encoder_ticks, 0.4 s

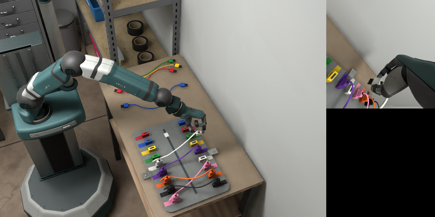R joints -57 40 76 15 -30, 468 612 185, 40 6 -92, 17 98 14, 11, tips 17 29 124, 17 63 126, 7 46 62. Torso joints 563. Base. Camera 1272 121 1434, -60 25 -76, 38 92 0
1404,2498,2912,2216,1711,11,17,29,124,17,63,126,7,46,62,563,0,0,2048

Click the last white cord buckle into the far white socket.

1412,2586,2813,2251,1538,0,20,62,110,22,31,111,7,46,62,563,0,0,2048
